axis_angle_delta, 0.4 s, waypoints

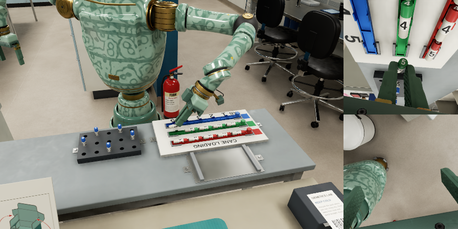R 320 -431 966, 0 0 -100, 0 -100 0, 110. L 397 428 917, 33 -46 -82, 87 48 8, 11. Base. Camera 1077 692 1457, -75 -32 -57, -39 92 0

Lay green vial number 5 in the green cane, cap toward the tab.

right position: 0.0 0.0 0.0
left position: -0.5 0.7 -1.3; rotation: -0.79 0.08 0.60 10.1; gripper: 0.0
base: 0.0 0.0 0.0
